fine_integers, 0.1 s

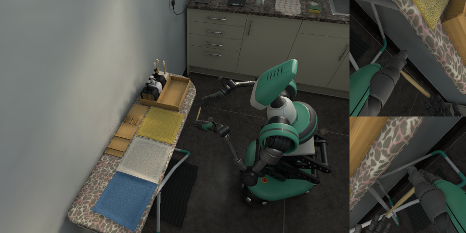R 582 -63 736, 20 96 -19, 73 -27 -63, 30, tips 56 104 74, 27 144 97, 4 154 101, -18 145 97, -40 123 85. L 575 37 738, 21 -96 -18, -73 -27 63, 28, tips 55 -104 75, 27 -140 101, 4 -154 102, -18 -145 97, -40 -123 85. Base. Camera 438 1015 1903, 23 -61 -76, -95 -30 -5
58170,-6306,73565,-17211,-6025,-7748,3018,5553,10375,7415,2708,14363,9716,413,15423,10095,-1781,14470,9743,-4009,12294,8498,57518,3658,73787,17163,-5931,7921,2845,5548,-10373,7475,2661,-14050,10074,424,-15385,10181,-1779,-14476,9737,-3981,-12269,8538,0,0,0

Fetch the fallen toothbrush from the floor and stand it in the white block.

58480,-5901,75751,-16944,-6046,-7675,1472,5541,10365,7418,2676,14332,9768,415,14322,11198,-1777,14469,9743,-4003,12260,8529,57819,3341,75970,16912,-5975,7845,1304,5518,-10329,7531,2705,-14359,9664,446,-14342,11146,-1792,-14461,9780,-3986,-12274,8531,-16,-1,0
